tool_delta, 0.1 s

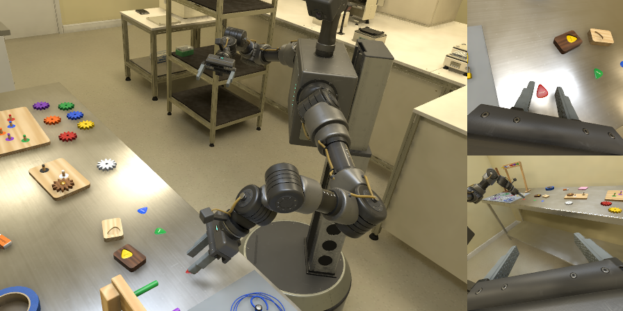R -31 624 1503, -25 34 -91, -97 -7 24, 110. L -37 733 675, -63 77 -9, -15 0 99, 41. Camera 763, 4 54 84, 100 -8 0

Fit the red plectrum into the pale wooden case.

R499500500 L499500501500500499500
